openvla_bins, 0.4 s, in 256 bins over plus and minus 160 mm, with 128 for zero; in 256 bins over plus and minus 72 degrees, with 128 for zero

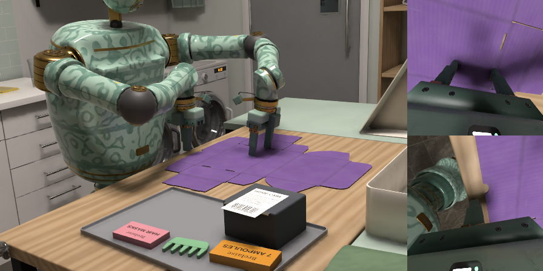R -50 34 1544, 6 96 27, 81 11 -58, 0. L 166 36 1499, -7 93 36, 60 -25 76, 76. Base. Camera 459, -6 -96 -26

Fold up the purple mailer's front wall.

128 138 131 127 128 128 0 132 127 134 128 128 128 176 128 128 128
